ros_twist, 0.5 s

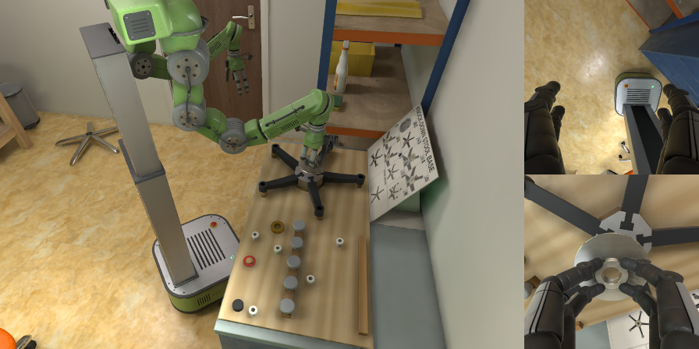R 440 -355 143, 0 -1 -100, 91 41 -1, 20, tips 19 -18 145, 18 18 145, -18 17 145, -18 -17 145. L 427 275 163, 0 0 -100, 0 -100 0, 126, tips 18 74 147, 18 -74 147, -18 -74 147, -18 74 147. Base. Camera -169 -1098 991, 33 64 -70, 88 -48 -2

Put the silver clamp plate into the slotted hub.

right_twist: {linear: {x: 0.020, y: 0.049, z: -0.044}, angular: {x: 0.00, y: 0.00, z: 0.00}}
right_gripper: {position: 0.006}
right_thumb: {thumb_x: 0.000, thumb_y: 0.000, thumb_z: 0.000}
right_index: {index_x: 0.000, index_y: 0.000, index_z: 0.000}
right_middle: {middle_x: 0.000, middle_y: 0.000, middle_z: 0.000}
right_ring: {ring_x: 0.000, ring_y: 0.000, ring_z: 0.000}
left_twist: {linear: {x: 0.000, y: 0.001, z: 0.000}, angular: {x: 0.00, y: 0.00, z: 0.00}}
left_gripper: {position: 0.126}
left_thumb: {thumb_x: 0.000, thumb_y: 0.000, thumb_z: 0.000}
left_index: {index_x: 0.000, index_y: 0.000, index_z: 0.000}
left_middle: {middle_x: 0.000, middle_y: 0.000, middle_z: 0.000}
left_ring: {ring_x: 0.000, ring_y: 0.000, ring_z: 0.000}
cmd_vel: {linear: {x: 0.000, y: 0.000}, angular: {z: 0.000}}
